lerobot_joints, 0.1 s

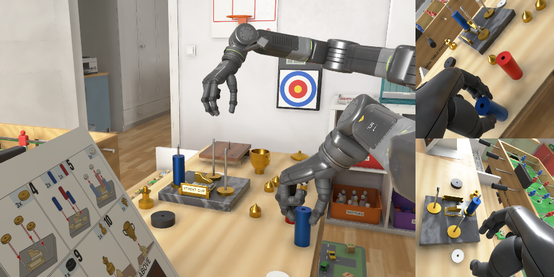R joints 112 77 -94 85 115 -69 -27, 507 -426 939, -7 11 -99, 82 57 1, 44, tips 15 17 124, 24 76 125, 6 76 125, -10 40 66, -21 39 60. L joints 90 25 -93 125 47 -70 63, 387 -40 806, 0 0 -100, -73 69 0, 21, tips 15 -29 124, 24 -65 125, 6 -65 125, -10 -40 64, -21 -40 58. Torso joints 189. Base. Camera 596 604 1125, -4 -97 -25, -100 5 0
{"right_j1.pos": 112.3, "right_j2.pos": 77.2, "right_j3.pos": -93.7, "right_j4.pos": 84.8, "right_j5.pos": 115.5, "right_j6.pos": -69.3, "right_j7.pos": -27.0, "right_grip.pos": 46, "right_thumb_x.pos": 15.4, "right_thumb_y.pos": 16.9, "right_thumb_z.pos": 124.1, "right_index_x.pos": 24.0, "right_index_y.pos": 75.8, "right_index_z.pos": 124.9, "right_middle_x.pos": 6.1, "right_middle_y.pos": 76.4, "right_middle_z.pos": 125.0, "right_ring_x.pos": -10.0, "right_ring_y.pos": 40.1, "right_ring_z.pos": 65.9, "right_little_x.pos": -21.1, "right_little_y.pos": 39.4, "right_little_z.pos": 59.5, "left_j1.pos": 90.0, "left_j2.pos": 25.4, "left_j3.pos": -93.5, "left_j4.pos": 125.3, "left_j5.pos": 46.8, "left_j6.pos": -69.7, "left_j7.pos": 63.4, "left_grip.pos": 22, "left_thumb_x.pos": 15.5, "left_thumb_y.pos": -28.9, "left_thumb_z.pos": 123.7, "left_index_x.pos": 23.9, "left_index_y.pos": -64.9, "left_index_z.pos": 125.2, "left_middle_x.pos": 6.0, "left_middle_y.pos": -64.8, "left_middle_z.pos": 125.0, "left_ring_x.pos": -9.8, "left_ring_y.pos": -40.1, "left_ring_z.pos": 63.6, "left_little_x.pos": -21.0, "left_little_y.pos": -39.5, "left_little_z.pos": 57.8, "t1.pos": 188.7, "forward.pos": 0.0, "left.pos": 0.0, "turn_left.pos": 0.0}

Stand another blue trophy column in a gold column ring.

{"right_j1.pos": 112.3, "right_j2.pos": 77.2, "right_j3.pos": -93.7, "right_j4.pos": 84.8, "right_j5.pos": 115.5, "right_j6.pos": -69.3, "right_j7.pos": -27.0, "right_grip.pos": 46, "right_thumb_x.pos": 15.6, "right_thumb_y.pos": 16.6, "right_thumb_z.pos": 124.0, "right_index_x.pos": 24.0, "right_index_y.pos": 75.0, "right_index_z.pos": 125.0, "right_middle_x.pos": 6.0, "right_middle_y.pos": 75.8, "right_middle_z.pos": 125.0, "right_ring_x.pos": -10.1, "right_ring_y.pos": 40.0, "right_ring_z.pos": 65.8, "right_little_x.pos": -20.8, "right_little_y.pos": 39.4, "right_little_z.pos": 59.6, "left_j1.pos": 90.8, "left_j2.pos": 25.3, "left_j3.pos": -92.7, "left_j4.pos": 125.4, "left_j5.pos": 48.2, "left_j6.pos": -70.1, "left_j7.pos": 63.1, "left_grip.pos": 6, "left_thumb_x.pos": 18.2, "left_thumb_y.pos": -54.9, "left_thumb_z.pos": 114.2, "left_index_x.pos": 22.0, "left_index_y.pos": -51.2, "left_index_z.pos": 120.7, "left_middle_x.pos": 5.5, "left_middle_y.pos": -51.4, "left_middle_z.pos": 119.5, "left_ring_x.pos": -9.8, "left_ring_y.pos": -40.1, "left_ring_z.pos": 60.6, "left_little_x.pos": -20.4, "left_little_y.pos": -39.5, "left_little_z.pos": 56.3, "t1.pos": 188.7, "forward.pos": 0.0, "left.pos": -0.1, "turn_left.pos": 0.0}
